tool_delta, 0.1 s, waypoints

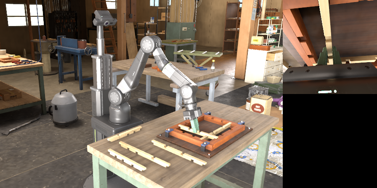R 308 621 1414, 22 95 -22, 70 0 71, 13. Base. Camera 670, 0 28 96, 100 -1 0

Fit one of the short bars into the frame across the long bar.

R503500508500500500487 B500500500
